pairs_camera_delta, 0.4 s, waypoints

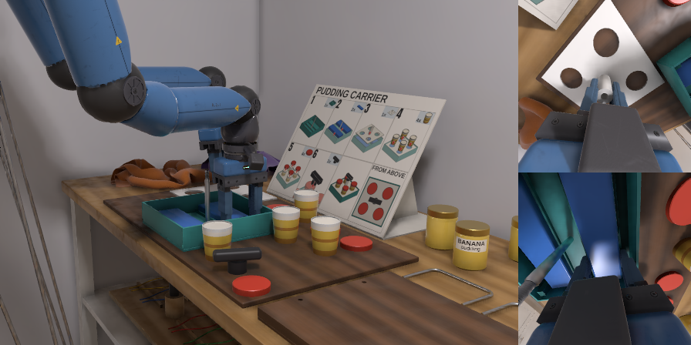R -36 90 1195, 0 97 23, 85 -12 51, 54. L -89 9 1442, 11 98 19, -36 22 -91, 26. Base. Camera 393, 0 -97 -23

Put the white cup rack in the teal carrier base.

R: position x=+0 y=+0 z=+0 grip=+15 | L: position x=+0 y=+0 z=+0 rotation rx=-0.1 ry=+0.1 rz=+0.0 grip=-6 | base forward=+0 left=+0 turn_left=+0.0
